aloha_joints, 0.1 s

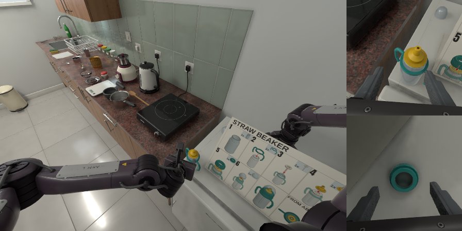R joints -44 112 -6 81 -39 22 -158, 368 -608 72, 1 0 -100, 98 -21 1, 80. L joints 69 14 -101 110 -29 -58 -71, 422 -159 149, 60 -47 -65, -62 -78 0, 64. Torso joints 833. Base. Camera 135 -26 699, 70 -20 -68, -27 -96 0
[1.204, 0.250, -1.765, 1.913, -0.504, -1.019, -1.234, 0.58, -0.776, 1.956, -0.107, 1.410, -0.675, 0.390, -2.752, 0.72, 0.833, 0.000, 0.000, 0.000]

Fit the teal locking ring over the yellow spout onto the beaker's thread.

[1.204, 0.249, -1.765, 1.912, -0.504, -1.018, -1.234, 0.58, -0.834, 1.956, -0.074, 1.392, -0.652, 0.390, -2.742, 0.72, 0.833, 0.000, 0.000, 0.000]
